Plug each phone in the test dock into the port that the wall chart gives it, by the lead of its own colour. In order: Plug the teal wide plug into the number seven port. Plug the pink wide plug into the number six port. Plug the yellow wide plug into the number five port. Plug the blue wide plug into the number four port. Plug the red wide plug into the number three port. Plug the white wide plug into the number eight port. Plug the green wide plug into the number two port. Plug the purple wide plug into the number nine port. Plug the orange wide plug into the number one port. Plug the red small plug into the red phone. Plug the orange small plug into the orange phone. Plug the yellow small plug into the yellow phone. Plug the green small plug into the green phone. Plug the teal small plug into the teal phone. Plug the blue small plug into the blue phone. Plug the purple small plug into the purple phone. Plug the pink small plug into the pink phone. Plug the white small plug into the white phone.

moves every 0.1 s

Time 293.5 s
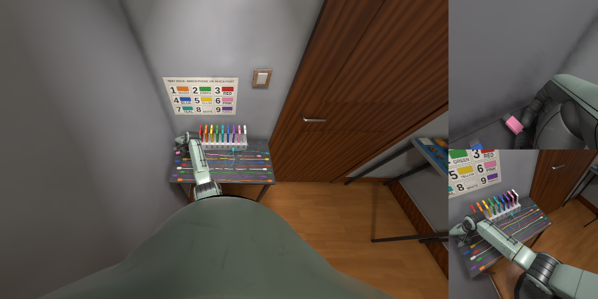C555 R426713394481597484445503584002t522540629i524569631m508553581r487550572e482650299

R505487492t500503499
R511474482r500500499
R516468476500501500500t500505498i500496498m500500499
R519466475499502500500t501506498i501495498m500500497r499501497
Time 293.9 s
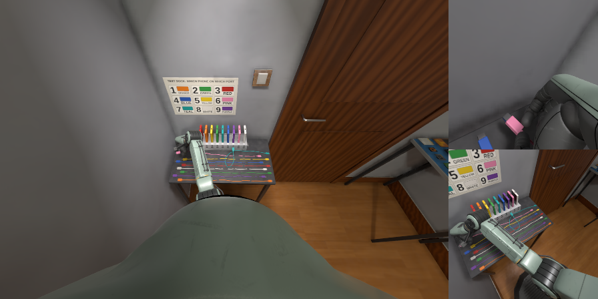C555 R430703388481597485446502584002t522541629i524569631m508553581r487550572e485654291

R525469477499506499500i501494497
R530475481499512499500t501507497m500500497r500501497
R532484486498516500500t501508496i502493496m500501498r500501498
R531491491498518500500m500501498
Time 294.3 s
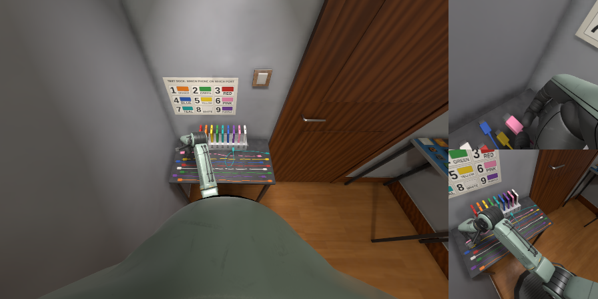C555 R442692380479597488461503592001t522541629i524569631m508554577r486551568e490660280

R529496496499518499500
R527499499499518499500i501492496
R526501499499519499500
R526502499500519499500
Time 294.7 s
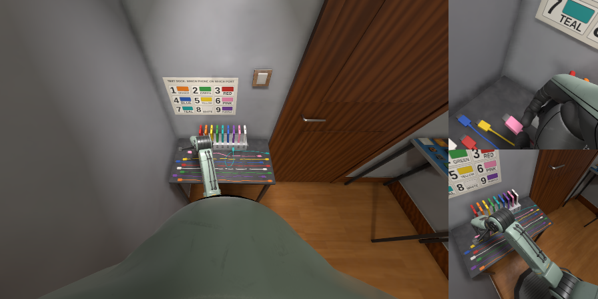C555 R454691378476597493488504599002t522541629i525569631m508554576r486552568e493662273

R526501499500518499500
R526500499500518499500
R526501500500518499500
R526502499499518499500
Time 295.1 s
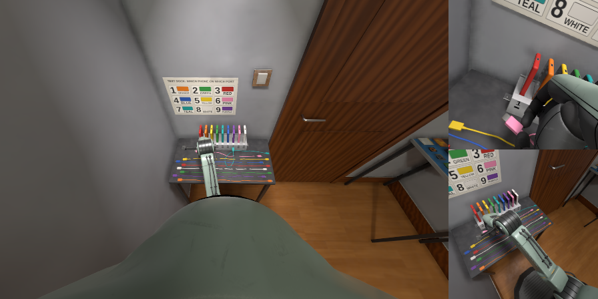C555 R466691378476597500516504599002t522541629i525569631m508554576r486552568e494664268

R525501499500518499500
R525500500500518499500
R525501499500518499500
R525501499500519499500
